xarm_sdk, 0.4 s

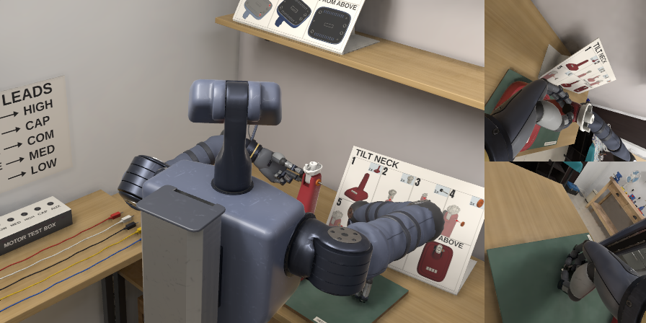R 485 -148 7, 0 0 -100, -88 -47 0, 3, tips 18 34 105, 18 60 106, 6 43 71, -9 40 64, -21 39 57. L 594 114 247, -19 -98 1, -69 14 71, 17, tips 15 -31 123, 24 -63 125, 6 -63 125, -10 -43 56, -22 -42 51. Base. Camera -828 -550 1110, 75 46 -47, 54 -84 5
right.set_servo_cartesian([485.0, -148.1, 6.6, 179.8, 0.1, -62.0])
right.set_gripper_position(23)
right.move_thumb(17.5, 34.2, 105.3)
right.move_index(18.2, 60.2, 106.4)
right.move_middle(6.4, 43.4, 71.1)
right.move_ring(-9.4, 39.9, 63.6)
right.move_little(-20.9, 39.2, 56.7)
left.set_servo_cartesian([593.7, 113.6, 246.7, 89.4, -44.8, -10.4])
left.set_gripper_position(151)
left.move_thumb(15.4, -31.1, 123.4)
left.move_index(24.2, -62.8, 124.8)
left.move_middle(6.3, -63.5, 124.8)
left.move_ring(-10.0, -43.3, 55.5)
left.move_little(-21.7, -41.6, 50.7)
base.move(0.0, 0.0, 0.0)

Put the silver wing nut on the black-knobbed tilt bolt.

right.set_servo_cartesian([485.7, -148.1, 22.5, 179.9, 0.1, -62.0])
right.set_gripper_position(0)
right.move_thumb(17.5, 36.9, 104.4)
right.move_index(18.4, 57.0, 105.8)
right.move_middle(6.5, 43.5, 66.1)
right.move_ring(-9.4, 39.9, 60.2)
right.move_little(-21.0, 40.2, 53.7)
left.set_servo_cartesian([594.2, 113.6, 246.5, 89.4, -44.8, -10.4])
left.set_gripper_position(21)
left.move_thumb(17.3, -48.4, 117.9)
left.move_index(22.6, -54.2, 122.2)
left.move_middle(5.9, -54.4, 121.3)
left.move_ring(-10.1, -43.7, 55.3)
left.move_little(-21.3, -41.5, 50.7)
